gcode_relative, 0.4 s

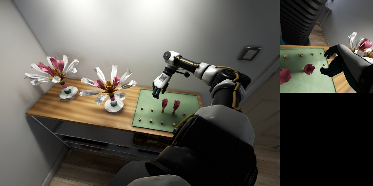R 314 -522 1003, 1 3 -100, 9 100 3, 43, tips 15 18 124, 24 76 125, 6 76 125, -10 40 66, -21 39 59. Base. Head -46 46. Camera 47 -65 1552, 49 -50 -72, -72 -70 0

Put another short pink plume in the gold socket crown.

G91 G1 X-26.5 Y-24.2 Z-23.5 A-1.2 B-0.1 C5.4 S42.6
